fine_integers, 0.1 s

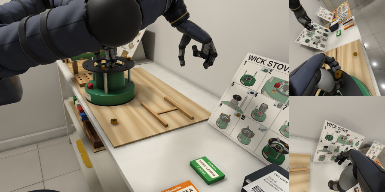R 610 -330 262, 0 1 -100, 77 -64 0, 56, tips 15 11 124, 24 82 125, 6 82 126, -10 40 66, -21 39 60. L 440 -3 184, 0 -1 -100, -33 94 0, 30, tips 15 -24 124, 24 -69 126, 7 -69 125, -10 -41 65, -21 -39 58. Base. Camera 103 -832 479, 49 76 -43, 85 -53 2
60959,-32964,26193,-28340,-13385,-109,5582,1498,1124,12431,2367,8191,12531,608,8222,12553,-974,4036,6619,-2105,3870,5975,43975,-271,18437,5328,-30903,72,2976,1519,-2438,12412,2414,-6902,12575,658,-6924,12522,-992,-4089,6452,-2094,-3862,5838,0,0,0

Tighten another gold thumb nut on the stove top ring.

60971,-33031,26144,-28341,-13383,-112,5583,1499,1096,12433,2365,8209,12532,605,8228,12550,-976,4041,6618,-2080,3863,5979,43900,-390,18397,10146,-29657,226,2973,1519,-2447,12412,2414,-6848,12576,660,-6913,12523,-992,-4097,6577,-2076,-3866,5893,-2,-1,-3
